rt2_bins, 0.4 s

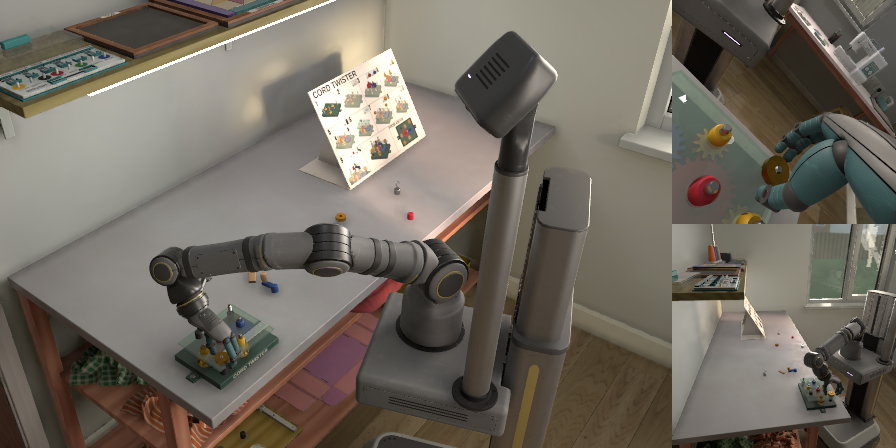R 442 235 62, 0 -1 -100, -94 35 0, 38, tips 13 14 104, 20 65 105, 5 64 105. Base. Camera -91 1171 1110, 25 -79 -57, -95 -30 0

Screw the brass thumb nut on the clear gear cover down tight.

0 128 128 128 128 128 128 173 128 131 128 128 124 128 128 124 128 128 128 128
